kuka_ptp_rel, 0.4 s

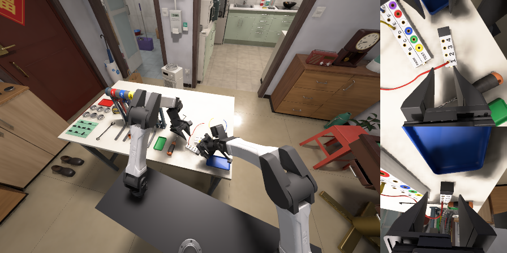R joints 45 40 94 11 69 -27, 388 94 51, 11 63 -77, -98 19 1, 57. L joints -4 38 91 61 66 67, 421 222 89, -14 -41 -90, -96 29 2, 36. Camera 24 30 740, 57 25 -78, 40 -92 0

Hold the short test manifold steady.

R: PTP_REL {A1 0.26, A2 0.69, A3 -0.03, A4 -1.38, A5 -0.15, A6 -0.15}
L: PTP_REL {A1 -0.72, A2 0.10, A3 0.57, A4 -0.46, A5 -0.75, A6 -0.45}
L: GRIP(30.0)
